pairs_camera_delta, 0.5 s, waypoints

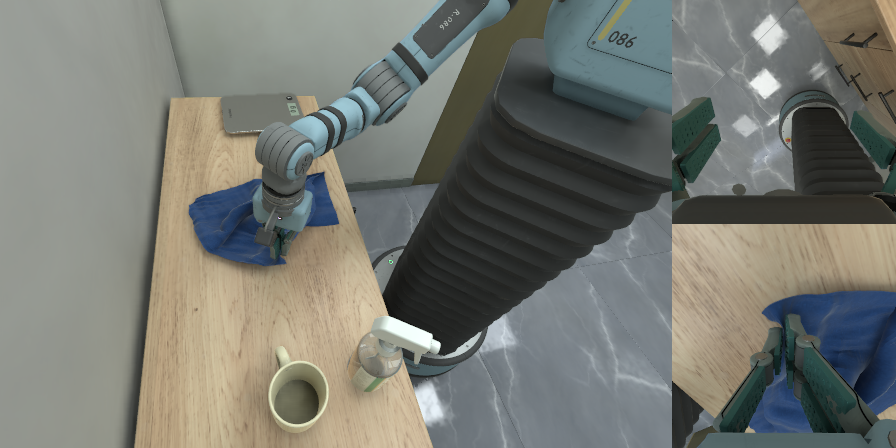R -103 43 616, -15 60 78, -95 -30 5, 2. L 396 290 312, -13 60 79, -89 -42 18, 120. Camera 1374, 13 -60 -79

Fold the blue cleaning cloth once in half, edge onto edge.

R: position x=+0 y=-2 z=-2 rotation rx=+0.1 ry=+0.2 rz=-0.2 grip=+1 | L: position x=+0 y=+0 z=+0
